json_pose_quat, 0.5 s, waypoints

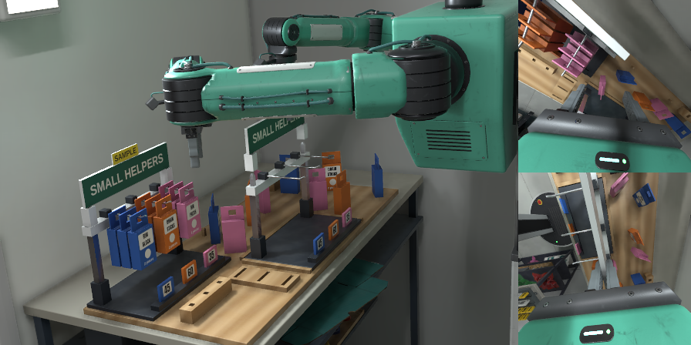R 523 -127 327, 0 0 -100, 100 0 0, 8. L 667 79 266, 0 0 -100, 47 -88 0, 72. Base. Camera -272 1444 724, 47 -83 -29, -88 -47 -8
{"right": {"position": [0.523, -0.127, 0.327], "rotation": [0.002, 0.708, 0.706, 0.000], "gripper": 0.008}, "left": {"position": [0.667, 0.079, 0.266], "rotation": [0.001, 0.971, 0.241, 0.002], "gripper": 0.072}, "base": [0.000, 0.000, 0.000]}

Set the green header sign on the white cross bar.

{"right": {"position": [0.523, -0.128, 0.291], "rotation": [-0.004, 0.708, 0.706, 0.003], "gripper": 0.006}, "left": {"position": [0.667, 0.079, 0.265]}}
